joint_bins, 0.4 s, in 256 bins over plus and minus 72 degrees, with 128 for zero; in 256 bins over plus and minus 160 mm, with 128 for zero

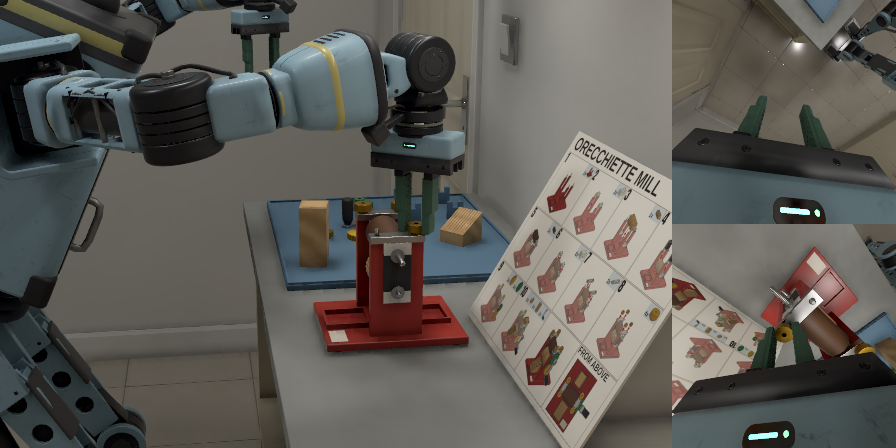R joints 123 62 -89 80 -87 99 145, 537 -462 168, 0 0 -100, -81 59 0, 22. L joints 147 77 -96 116 -72 109 -22, 384 401 253, 0 0 -100, -89 -45 0, 47. Torso joints 425. Base. Camera 279 -1715 543, 12 95 -28, 99 -12 -1

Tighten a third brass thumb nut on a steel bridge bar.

127 128 129 128 128 128 107 80 128 128 128 128 128 128 128 109 128 128 128 128
